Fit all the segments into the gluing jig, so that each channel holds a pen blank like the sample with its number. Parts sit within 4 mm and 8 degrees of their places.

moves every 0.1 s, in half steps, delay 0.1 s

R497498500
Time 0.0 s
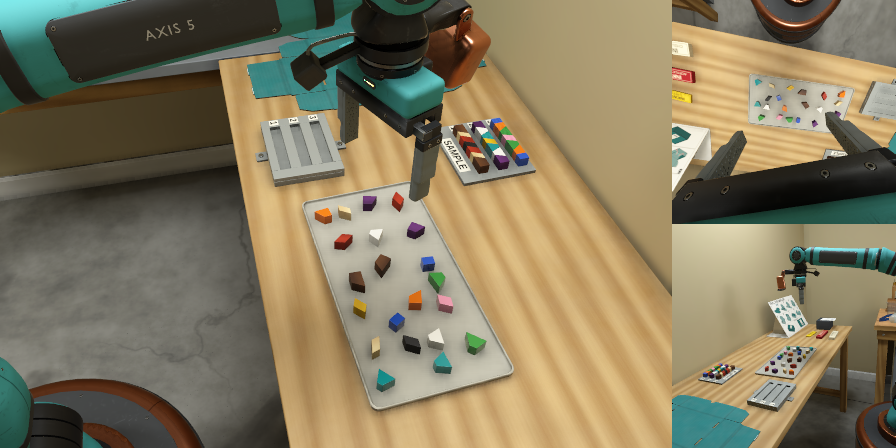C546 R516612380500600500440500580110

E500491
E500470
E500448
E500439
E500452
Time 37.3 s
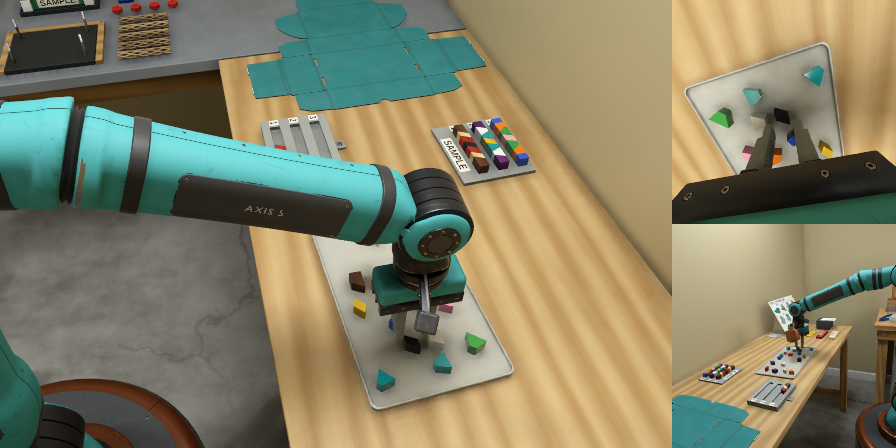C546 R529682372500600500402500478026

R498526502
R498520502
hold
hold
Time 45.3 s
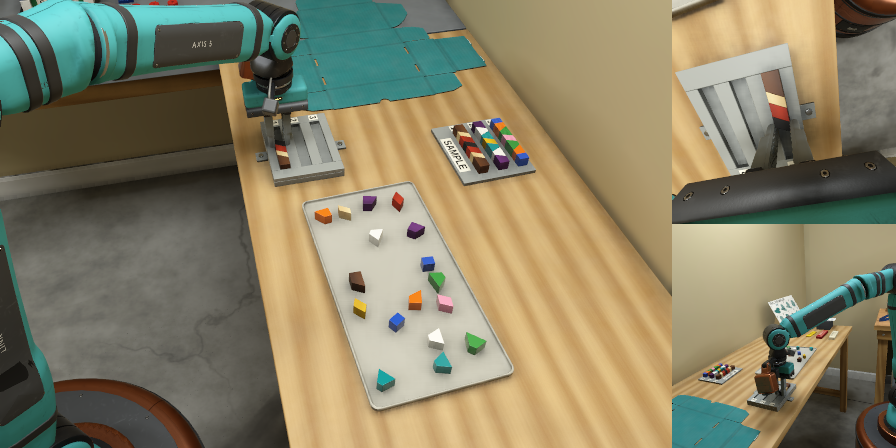C546 R475685480500600500403500476018

hold
hold
hold
hold
hold
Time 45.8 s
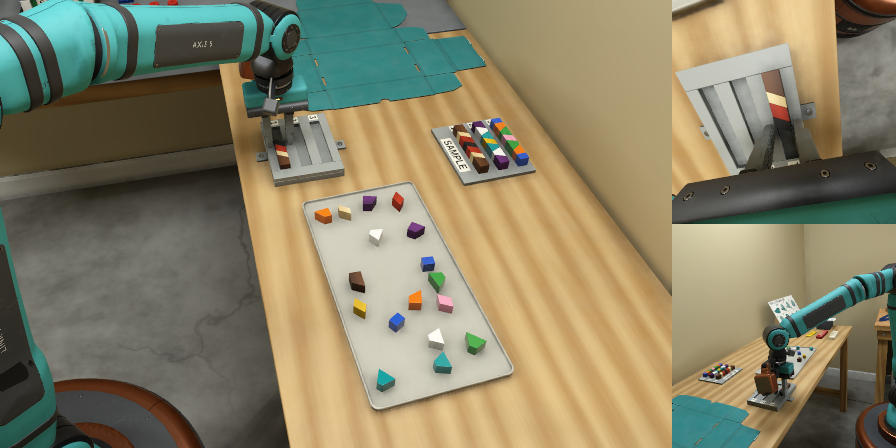C546 R476685480500600500403500476026

hold
R499474498
R501454496500502500500
R516444485500506500503
R536452472500514500500
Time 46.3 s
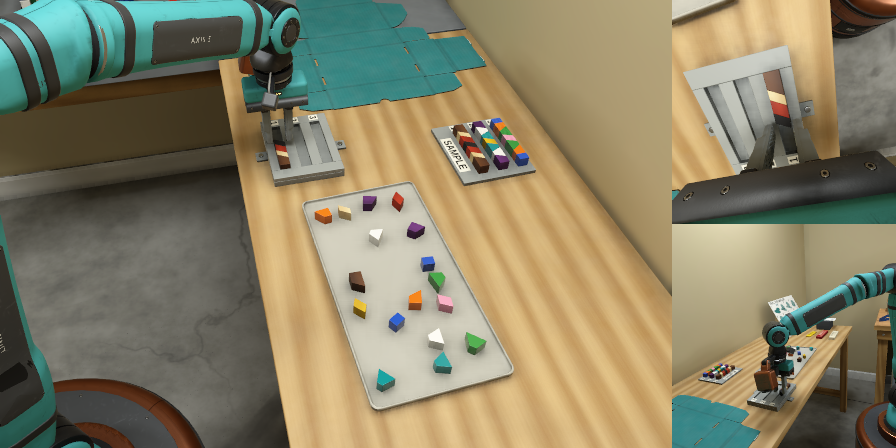C546 R476680480500600500403500477027

R569466452500524500500
R593476438500532500500
R611484424500538500500
R619488420500540500500
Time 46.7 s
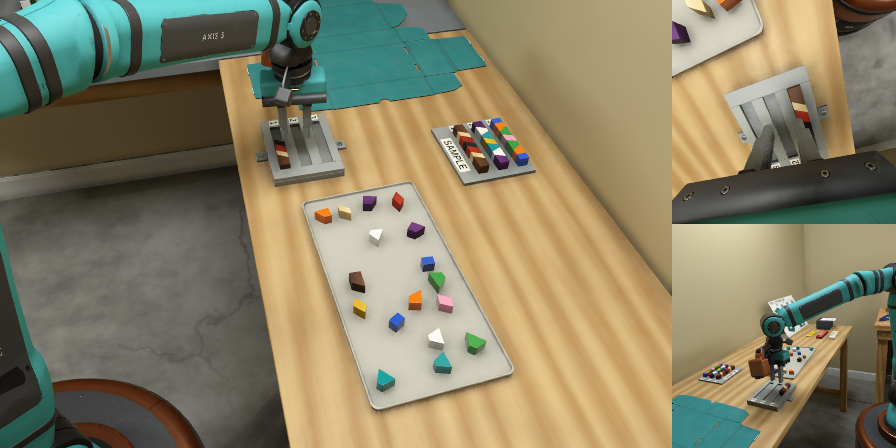C546 R489675472499600500400499493029

R622494417500542498500
R623500418500542498500
R624504416500544498500
R622508417500542498500
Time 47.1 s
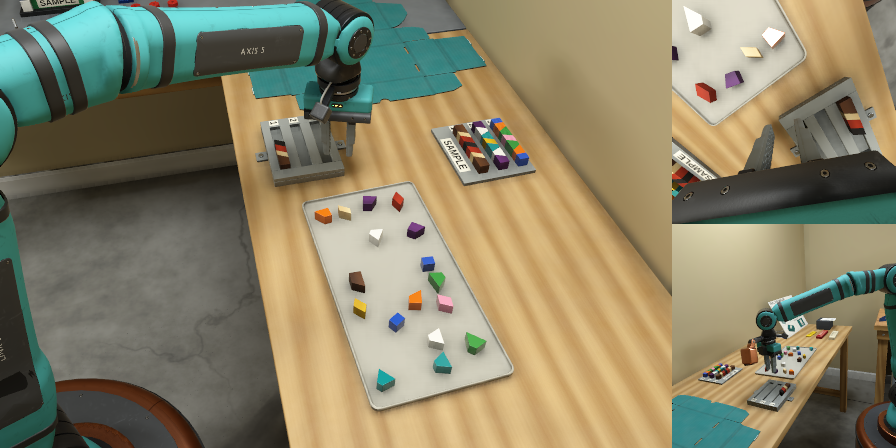C546 R506675460499600500401499514029

R617514422500540498500
R605520429500536498500
R582524445499528498500
R558528459497520499500
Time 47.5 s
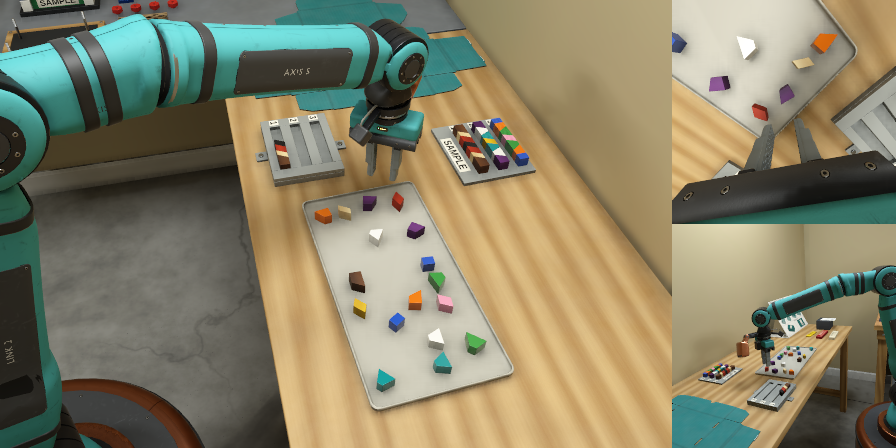C546 R525678448500600501406499535029

R532522477497512499500
hold
hold
hold
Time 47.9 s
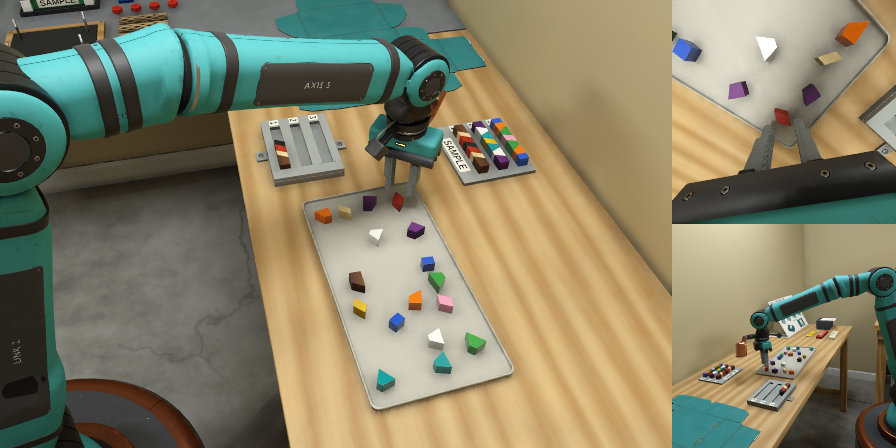C546 R531681444500600500409500542029

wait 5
R498498501
hold
hold
R497508499502498499500
R497520499
R497528499
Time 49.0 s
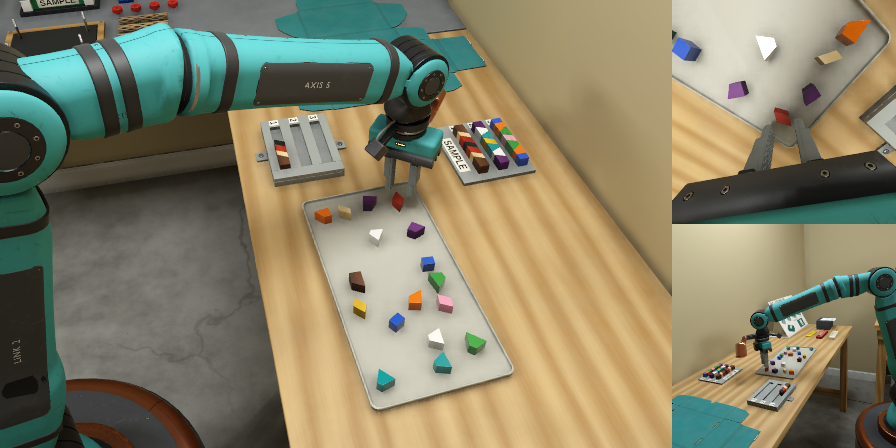C546 R531682444500600500409500542029

R498528501500498500500
R498520501
hold
hold
